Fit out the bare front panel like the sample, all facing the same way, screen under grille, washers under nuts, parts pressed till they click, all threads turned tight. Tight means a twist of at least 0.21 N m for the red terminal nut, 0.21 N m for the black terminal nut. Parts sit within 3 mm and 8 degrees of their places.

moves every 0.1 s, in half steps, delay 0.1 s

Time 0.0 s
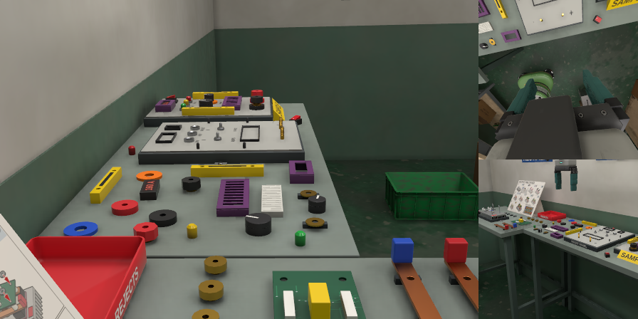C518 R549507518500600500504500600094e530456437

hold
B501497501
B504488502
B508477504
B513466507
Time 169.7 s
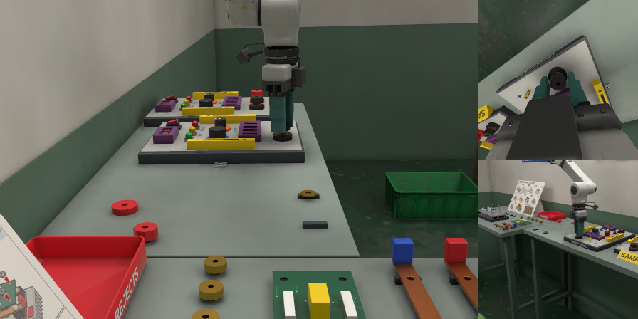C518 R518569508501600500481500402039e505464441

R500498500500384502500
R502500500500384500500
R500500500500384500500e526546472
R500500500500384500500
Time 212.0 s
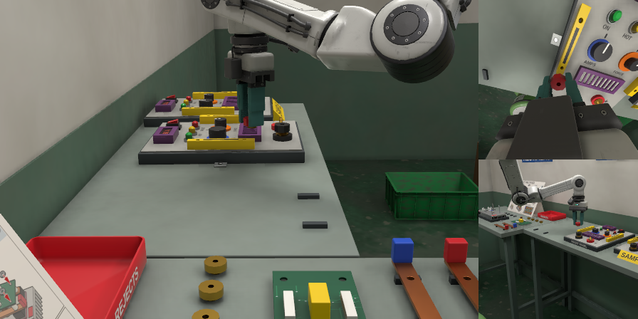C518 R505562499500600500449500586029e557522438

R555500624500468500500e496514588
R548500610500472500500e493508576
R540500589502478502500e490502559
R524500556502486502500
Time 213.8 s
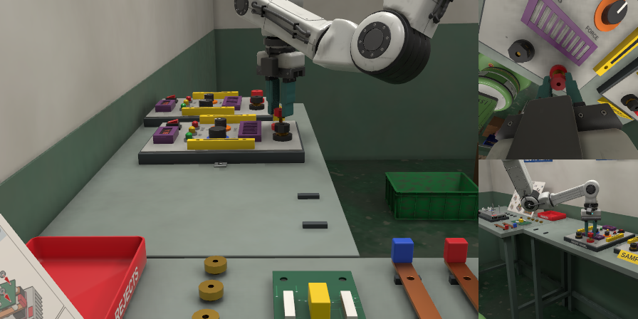C518 R519568529500600500428500569029e557525456

R500510500
R500506500
R500504500
hold
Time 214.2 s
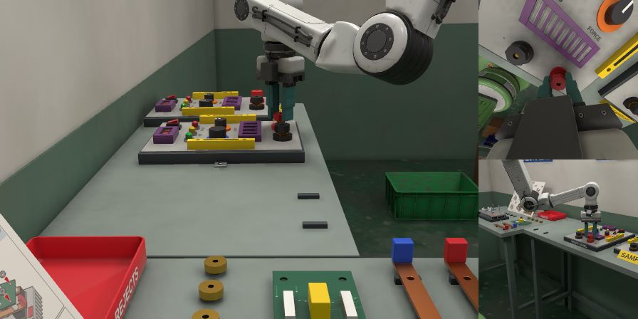C518 R519569529500600500428500569029e557525456

hold
R500502500500546500500
R500500502500590500500e452476477
R500500502500610500500
R500500502500612500500
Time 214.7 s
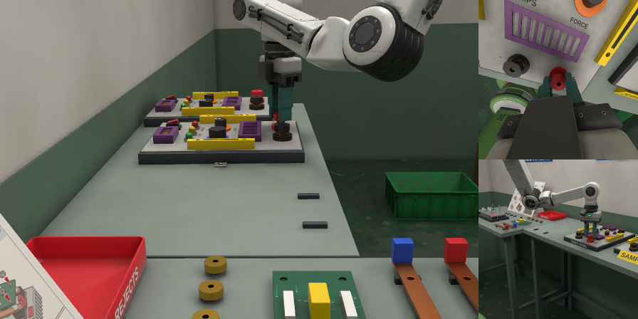C518 R519569529500600500482500598029e550521452

R500500502500612500500e437462478
R500500502500610500500
R502500502500610500500
R502500502500610500500
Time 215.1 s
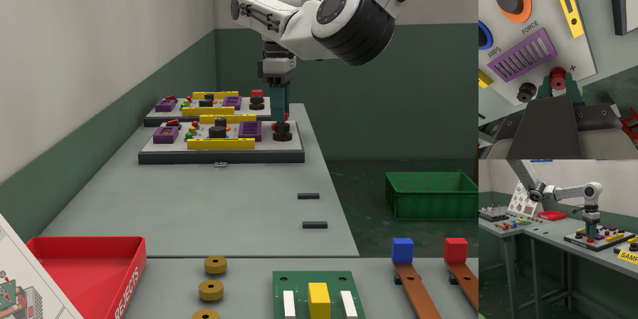C518 R519569529500600500559500581029e537513448

R502500502500612500500e442452492
R502500500500612500500
R502500500500610500500
R502500500500610500500
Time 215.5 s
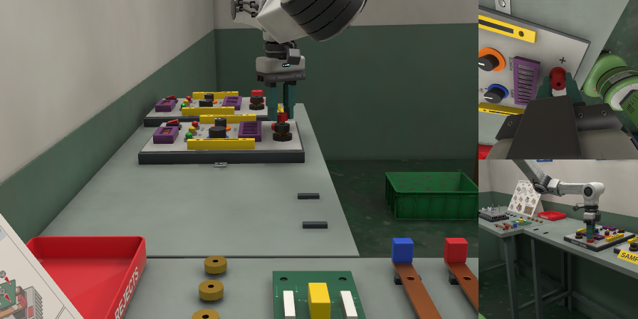C518 R519569530500600500599500512029e526503447

R502500500500610500500e455450507
R502500500500610500500
R502500500500610500500
R502500500500612500500
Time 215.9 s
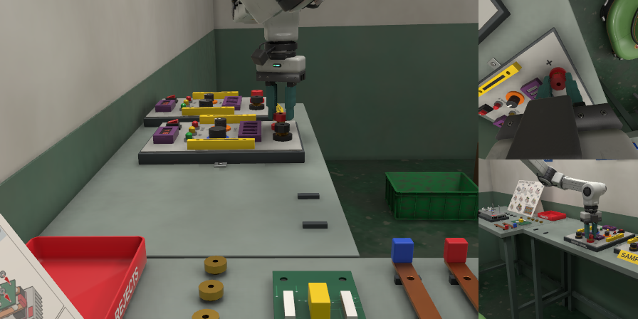C518 R519569530500600500583500445029e518493448

R502500500500612500500
R502500498500610500500e469452516
R502500498500610500500
R502500498498610500500
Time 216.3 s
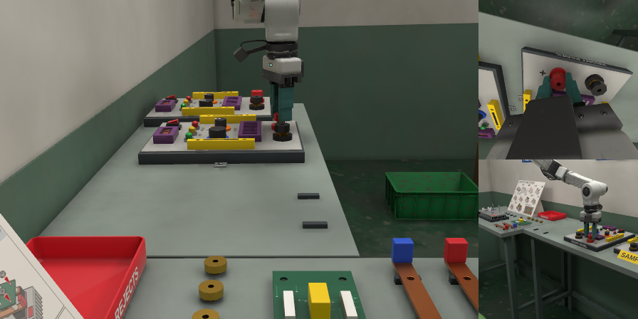C518 R519569529500600500516500401029e511483451

R502500498500610500500
R500500498500604500510
R500500498498566500500
R502500500500524500500
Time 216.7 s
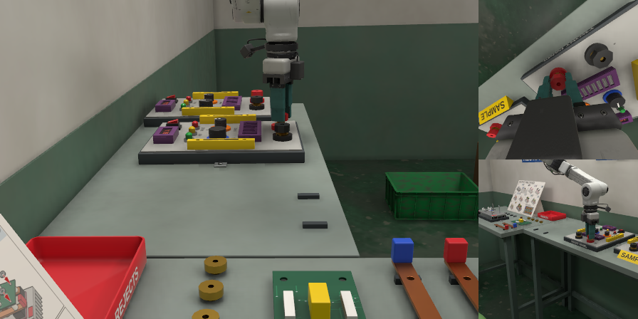C518 R519569529500600500449500414037e508477454

R500500500500504500500
R500500500500492500500
R500500502500452500500e506512494
R500500500500410500500
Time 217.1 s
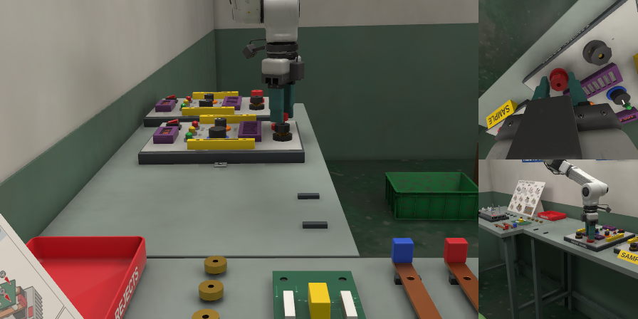C518 R519569529500600500470500405039e508478454

R498500500500388500500
R500500500500384502500
R500498500500384502500e525542486
R500498500500384500500
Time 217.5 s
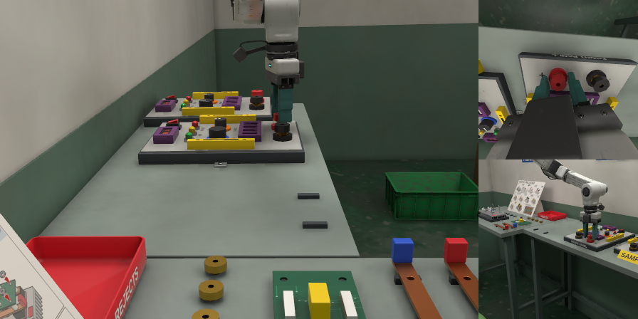C518 R519569529500600500552500415039e513487450

R500500500500384500500
R500500500500384500500
R500500500500384500500e535544492
R500500500500384500500
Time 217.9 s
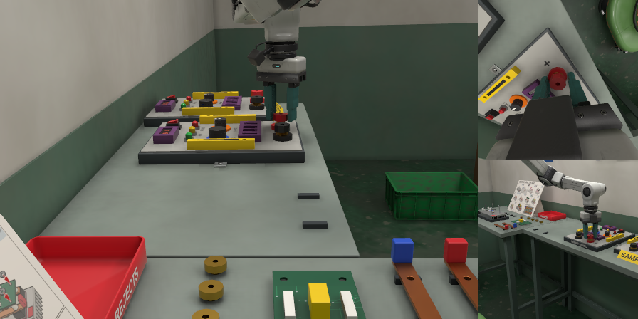C518 R519569529500600500599500483039e521497447

R500500500500384500500
R500500500500384500500
R500500502498384500500
R500500502498384502500e549544510
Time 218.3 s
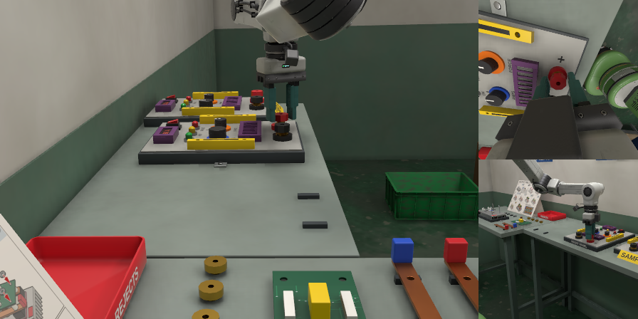C518 R519569529500600500577500564039e531508447

R500500500500384502500
R500500500500384500500
R500500500500384500500e557542516
R500500500500384502500
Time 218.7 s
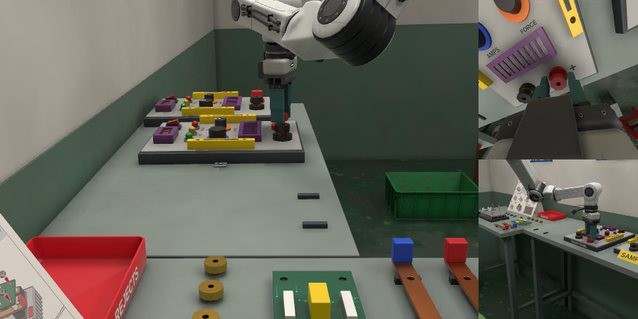C518 R519569529500600500513500599039e543517450

R500498500500384502500
R502500500500384500500e558534526
R500500500500384500500
R500500500500392500487
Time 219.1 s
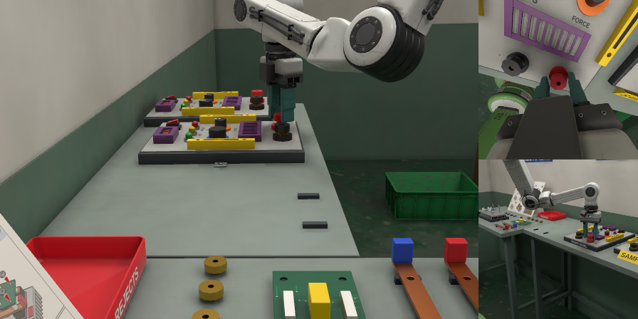C518 R519569529500600500426500567039e556525456

R502500500500432500500
R500500500500476502500
hold
R500498502500500500500
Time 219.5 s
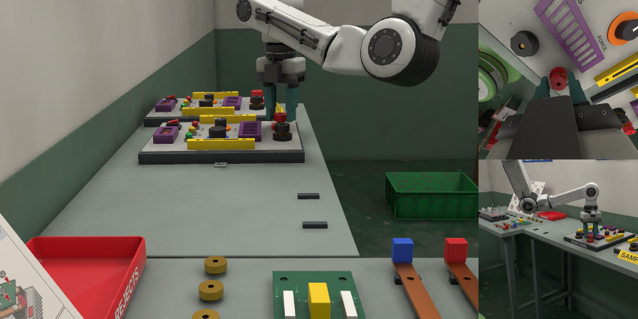C518 R519569529500600500414500551030e561527458

hold
hold
R500498500500500500496
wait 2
R500498500500548500500e473488484
R500498500500596500500
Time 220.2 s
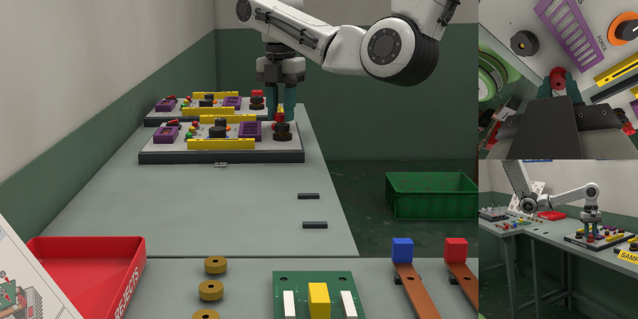C518 R519569529500600500421500561029e559526457

R500498500500614500500e442472470
R500498500500616500500
R500498500500616500500e436462473
R500498500500616500500
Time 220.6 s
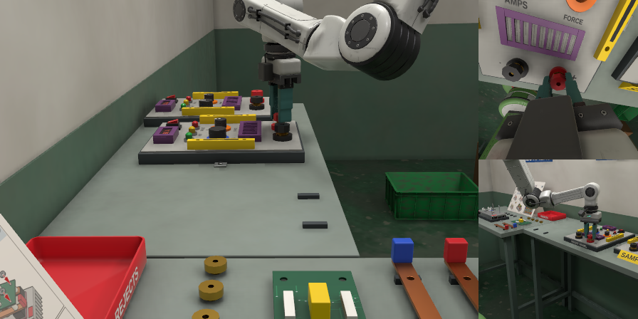C518 R519569529500600500494500600029e546519451

R502498500500616500500
R502498500500616500500e439454486
R502498500500614500500
R502498500500614500500
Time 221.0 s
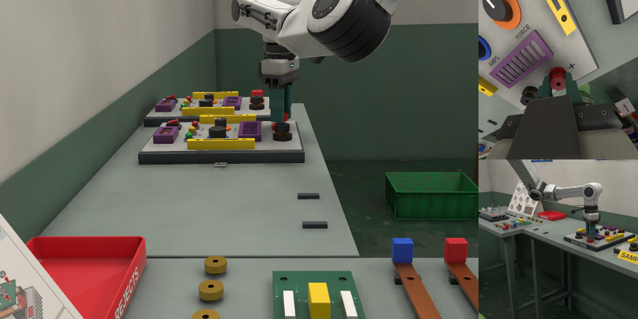C518 R519569529500600500563500578029e534510447

R502498500500616500500
R502498500500616500500e446448502
R502500500498614500500
R500500500498614500500
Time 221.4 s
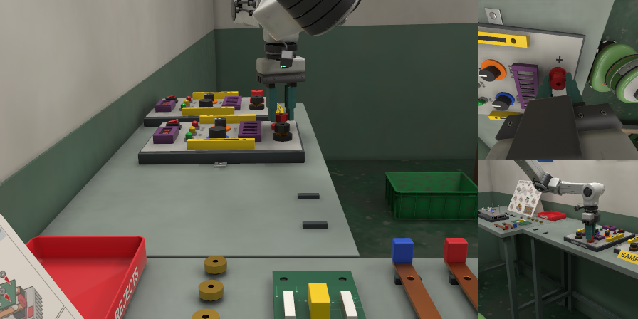C518 R519569529500600500600500504029e523499447

R500500500500616500500
R500500500500616500500
R500500500500616500500e463450515
R502500500500614500500
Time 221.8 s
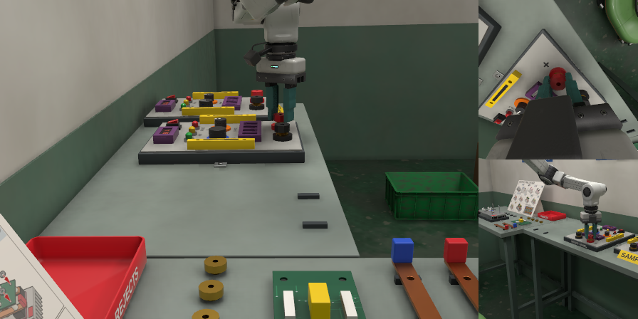C518 R519570529500600500561500421029e515489449

R502500500500614500500
R500500500500616500500
R500500500500616500500
R500500500500608500510e478458523
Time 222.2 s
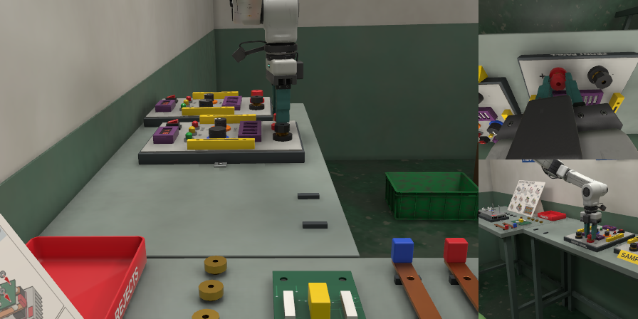C518 R519570529500600500481500402029e509480453

R500498500500568500500
R500498500500526500500
hold
hold
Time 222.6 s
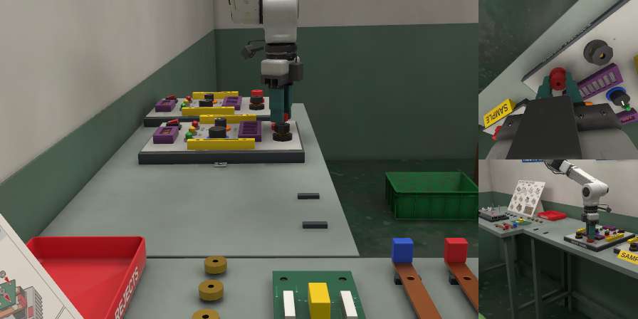C518 R519570529500600500452500412034e507476455

hold
R500500500500492500500
R500500500500452500500
R500500500500410500500
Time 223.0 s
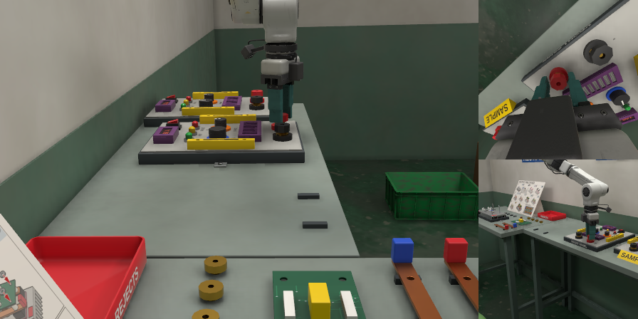C518 R519570529500600500465500406039e508478454

R500500500500390500500
R500500500500386502500
R502500500498386502500e523538488
R502498500500386500500
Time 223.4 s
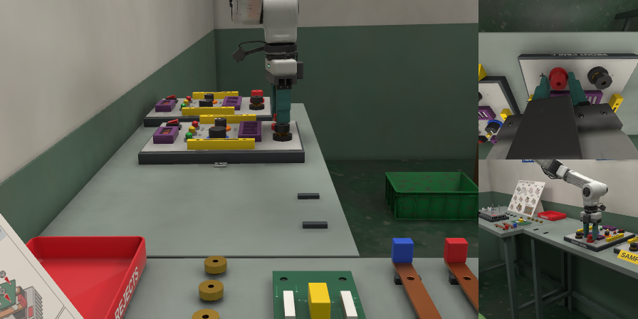C518 R519570529500600500536500407039e513487450

R500498500500384500500
R500500500500384500500
R500500500500386500500e537544493
R500500500500386500500
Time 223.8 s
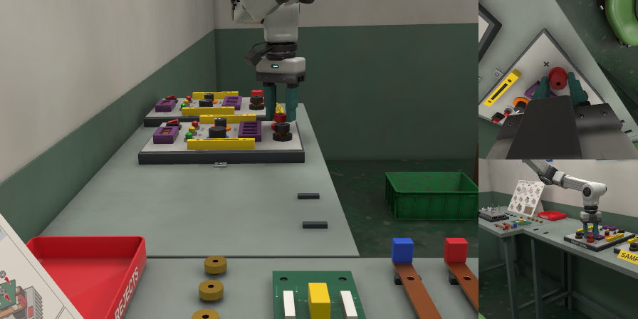C518 R519570529500600500594500465039e521497447

R500500500500386502500
R502500500498386502500
R502500500500386500500e546546503
R500500500500384500500
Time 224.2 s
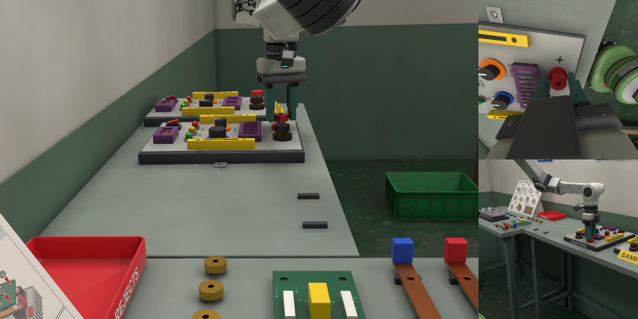C518 R519569529500600500589500546039e531507447

R500500500500384500500
R500500500500386500500
R500500500500386502500e555542514
R500498500500386502500
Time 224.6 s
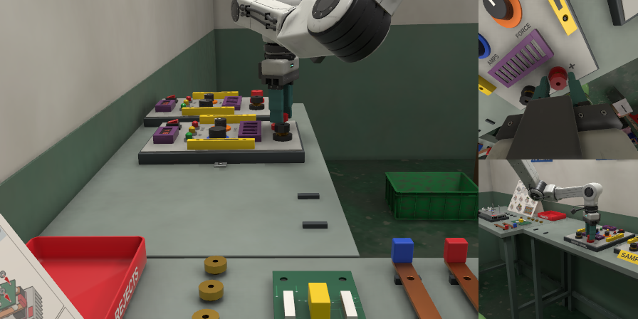C518 R519570529500600500523500597039e543517450

R500498500500386500500
R500500500500386500500e558532526
R502500502500386502500
R500500502500386502500
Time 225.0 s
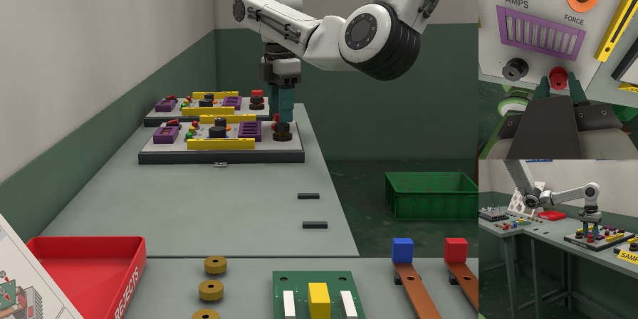C518 R519569529500600500443500582039e556524455

R500500500500386500500e548520529
R500500500500386500500
R500498500500386500500
R502500500500394500487e525508518
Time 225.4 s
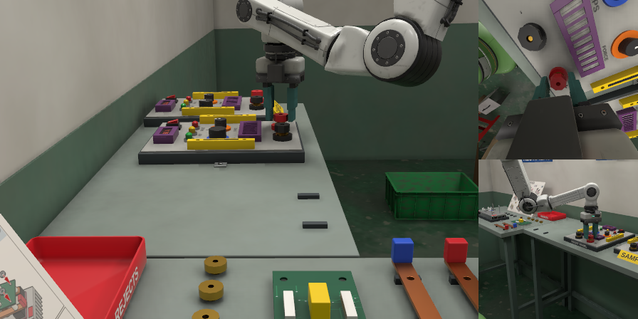C518 R519570529500600500401500512039e565528461

R500500500500432502500
hold
hold
hold
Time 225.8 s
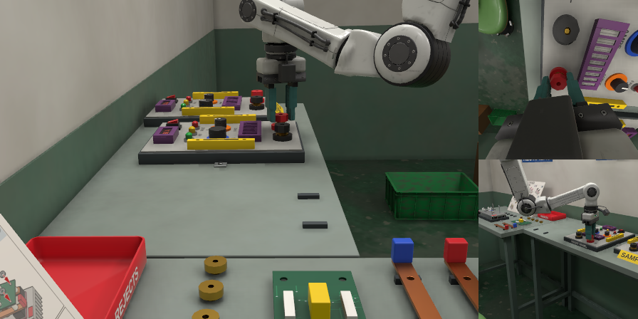C518 R519570529500600500404500471029e567528462

R500500500500500500500
R500500500500500500496
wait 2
R500500500500546500500
R500500500500592500500
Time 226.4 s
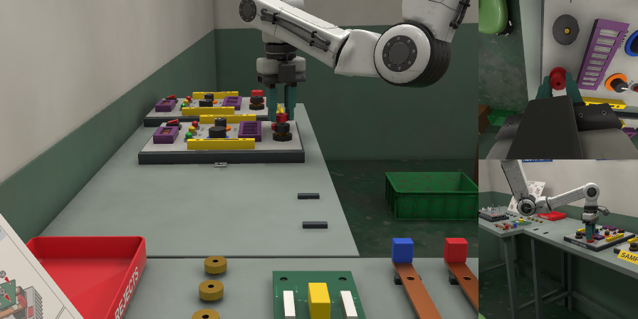C518 R519570529500600500400500493029e566528462

R500500500500612500500e465490478
R500500500498612500500
R500500500498612500500
R500500500500612500500e448476472
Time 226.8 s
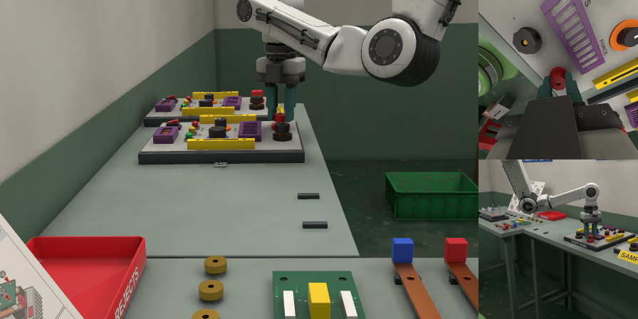C518 R519570529500600500427500569029e559526457

R500500500500614500500
R500500500498614500500
R500500500498612500500e438464476
R500500500500612500500
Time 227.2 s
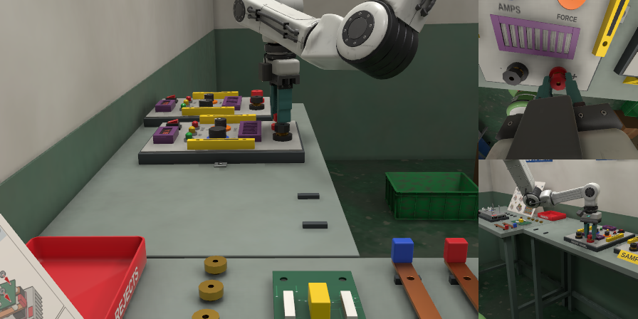C518 R519570529500600500492500600029e547519451

R500500500498612500500
R500500500498612500500e437456486
R500500500500612500500
R500500500500614500500
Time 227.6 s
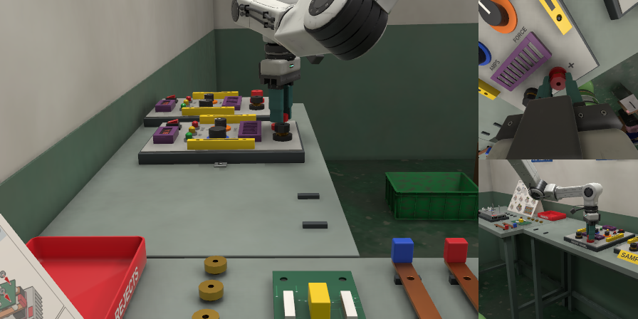C518 R519570529500600500568500574029e534510447

R500500500500614500500
R502500500500612500500e448448502
R502500500500612500500
R502500500500612500500
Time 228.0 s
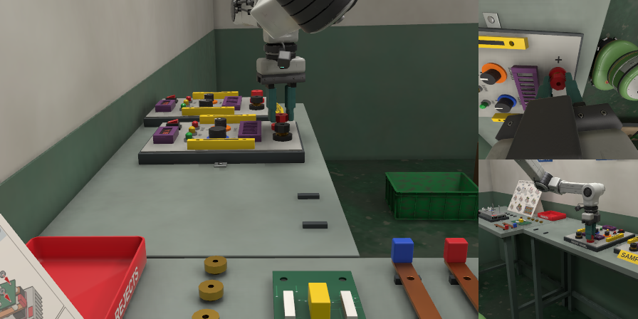C518 R519570529500600500600500500029e523500447

R500500500500612500500
R500500500500612500500
R500500500500614502500e463450515
R502500500500614502500
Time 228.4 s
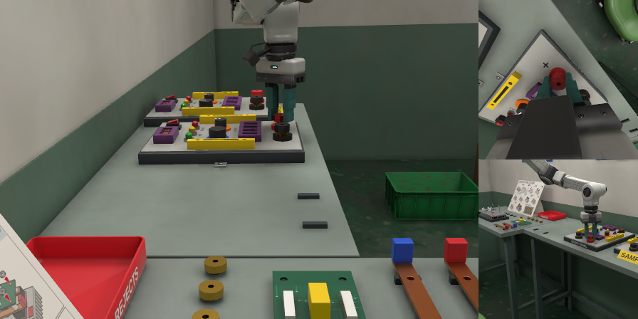C518 R519570529500600500567500426029e515490449

R502500500500612500500
R502500500500612500500
R502500500500612500500
R502500500500606500510e479460521
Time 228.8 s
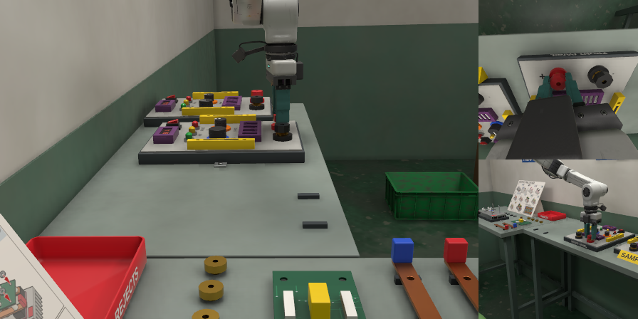C518 R519570529500600500491500400029e510481453

R500500500500568500500
hold
hold
hold
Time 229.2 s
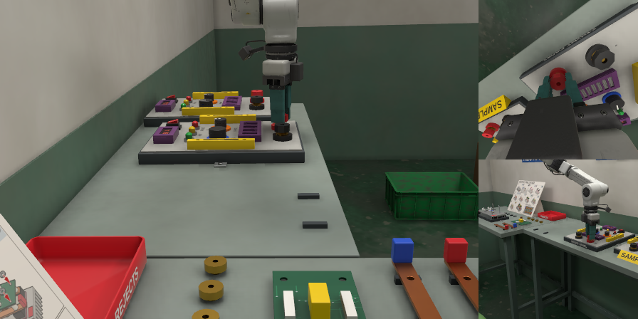C518 R519570529500600500462500408037e508478454

hold
R500498500500492500500
R500498500500452500500
R500500500500410500500
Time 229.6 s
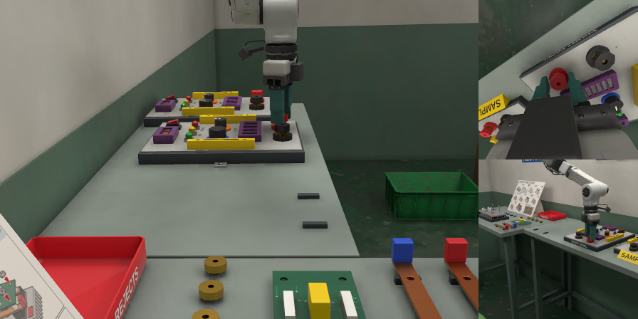C518 R519570529500600500485500401039e509479454

R502500500500388500500
R500500500500384502500e523540486
R500500500500384502500
R500498500500384500500
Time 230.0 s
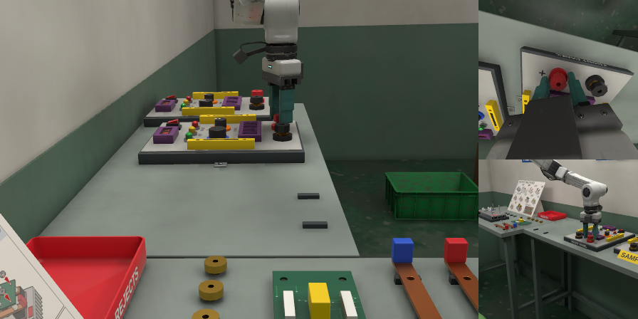C518 R519570529500600500564500423039e514488450

R500498500500384500500
R500500500500384500500e535544490
R500500500500384500500
R500500500500384500500
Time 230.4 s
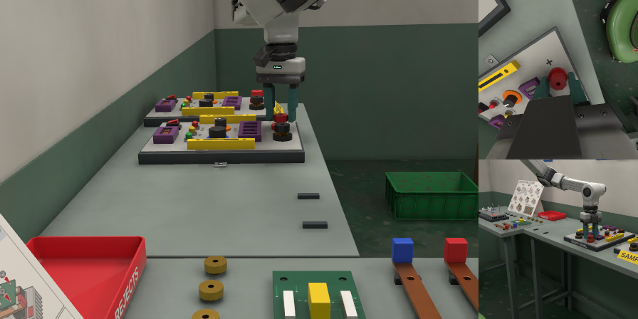C518 R519570529500600500600500498039e522498447

R502500500500384500500
R500500500500384502500
R500500500498384502500e548544505
R500500502500384500500
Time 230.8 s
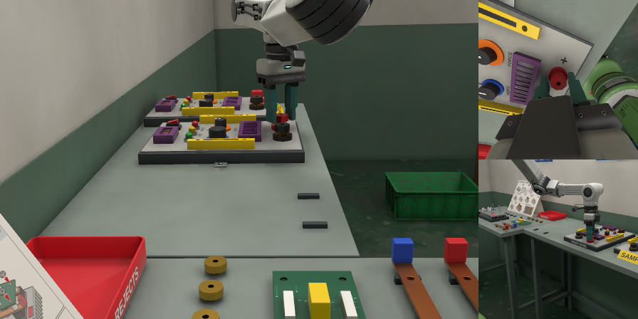C518 R519570529500600500567500574039e533509447

R500500500500384500500
R502500500500384500500e557544514
R502498500500384500500
R500498500500384502500
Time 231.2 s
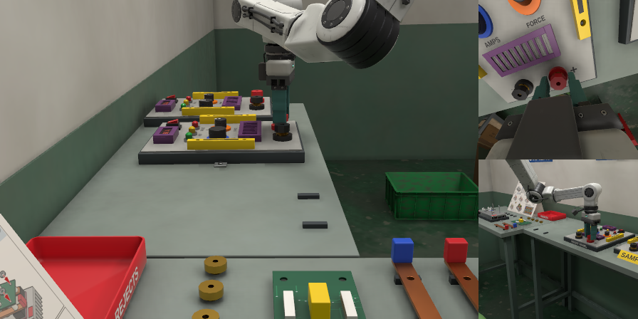C518 R519570529500600500487500599039e545518450

R500500500500384502500e560534526
R500500502500384500500
R500500500500384500500
R500500500500394500487e546520527
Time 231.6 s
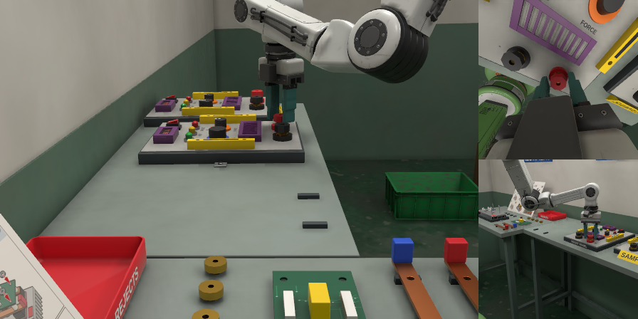C518 R519570529500600500423500564039e558525457

R500500500500432502500
hold
hold
hold
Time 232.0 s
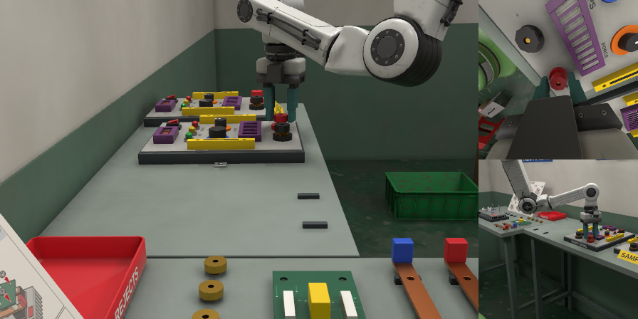C518 R519570529499600500407499538031e562527459

hold
hold
hold
R500500500500546498496
R500500500500590498500e458484477
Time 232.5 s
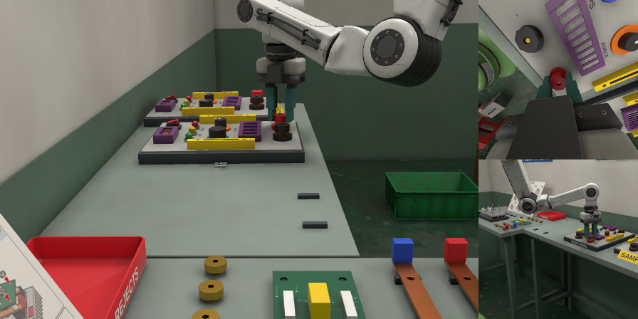C518 R519570529500600500413500549029e561526458

R500500500500610500500
R500500500500612500500e440470472
R500500500498612500500
R500500500498610500500
